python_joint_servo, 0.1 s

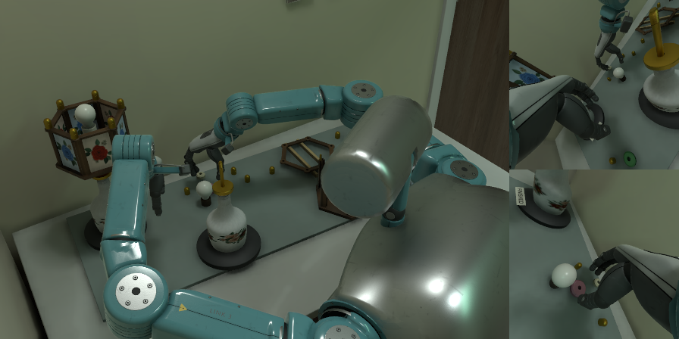R joints 123 27 -95 76 76 -62 41, 737 -124 71, 0 0 -100, 97 22 0, 54, tips 15 12 124, 24 81 125, 7 81 125. L joints 128 32 -83 81 96 -70 8, 667 101 174, 0 0 -100, -72 70 0, 54, tips 15 -13 124, 23 -81 126, 6 -82 125. Torso joints 72. Base. Camera -67 679 927, 50 -62 -60, -80 -60 -5
right.servo_j([2.142, 0.472, -1.662, 1.327, 1.320, -1.087, 0.719])
right.gripper.move(0.054)
right.move_thumb(0.015, 0.012, 0.124)
right.move_index(0.024, 0.081, 0.125)
right.move_middle(0.007, 0.081, 0.125)
left.servo_j([2.239, 0.553, -1.450, 1.412, 1.683, -1.229, 0.136])
left.gripper.move(0.054)
left.move_thumb(0.015, -0.013, 0.124)
left.move_index(0.023, -0.081, 0.126)
left.move_middle(0.006, -0.082, 0.125)
torso.move(0.072)
base.move(0.000, 0.000, 0.000)

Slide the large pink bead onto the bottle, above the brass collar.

right.servo_j([2.134, 0.479, -1.706, 1.347, 1.310, -1.045, 0.748])
left.move_middle(0.006, -0.081, 0.125)
